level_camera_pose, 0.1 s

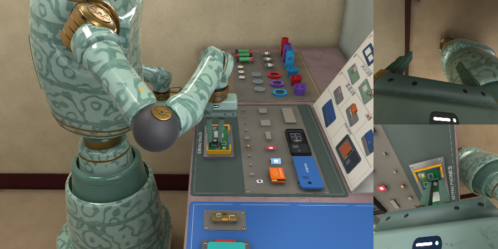R 54 598 933, -1 100 -1, -100 -1 6, 16. L -129 863 1463, -1 100 -1, -3 -1 -100, 110. Base. Camera 1433, -2 51 86, 100 4 0
R514649483499600499400499506016 L468716616499600499497499400110 B500500500

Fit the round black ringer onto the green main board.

R514650483499600499400499506014
